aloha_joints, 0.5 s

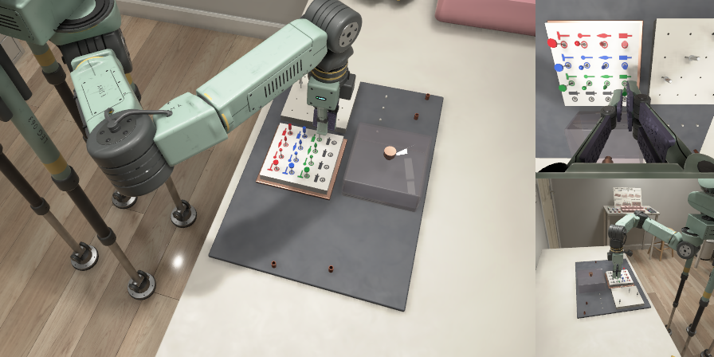R joints 48 104 -81 111 -72 94 -120, 662 76 862, -2 0 -100, -9 100 0, 5. Torso joints 563. Base. Camera 856 -524 1628, -27 48 -83, 92 40 -6
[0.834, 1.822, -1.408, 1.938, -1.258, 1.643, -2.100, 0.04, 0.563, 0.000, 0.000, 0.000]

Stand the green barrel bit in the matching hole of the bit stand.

[0.834, 1.800, -1.438, 1.954, -1.288, 1.619, -2.094, 0.00, 0.563, 0.000, 0.000, 0.000]
